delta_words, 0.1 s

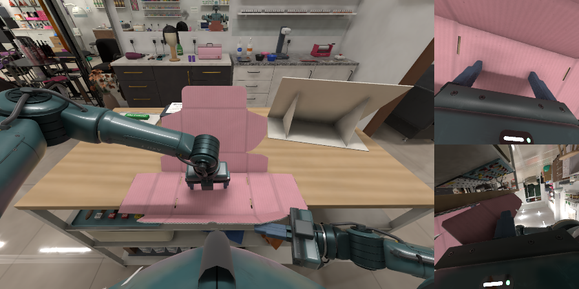R 107 417 156, -94 22 26, -26 0 -96, 0. L -28 441 299, -1 97 23, 100 0 3, 100. Base. Head 0 41. Camera 1298, 0 66 75, 100 0 0

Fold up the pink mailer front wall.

R up 16 away 24 tipnear 1 ccw 1 tipright 4 L left 1 down 11 near 1 ccw 1 open 1 B500500500 E499500
